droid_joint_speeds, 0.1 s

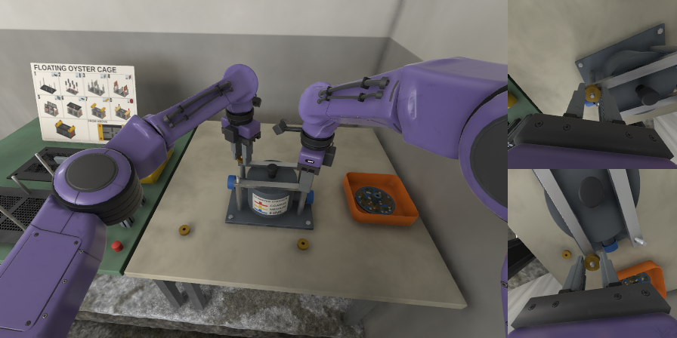R joints 151 -11 9 87 27 -73 141, 538 -128 142, 0 0 -100, 94 -35 0, 28. L joints 105 0 76 38 -32 -115 -143, 636 40 143, 0 0 -100, -61 -79 0, 27. Torso joints 614. Base. Camera 134 1 557, 74 1 -68, 1 -100 0

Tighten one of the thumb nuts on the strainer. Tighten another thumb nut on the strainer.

[0.00, 0.00, 0.00, 0.00, 0.00, 0.00, 0.00, 1.00, 0.02, 0.00, -0.06, 0.01, 0.04, 0.04, 0.31, 1.00, 0.000, 0.000, 0.000, 0.00]
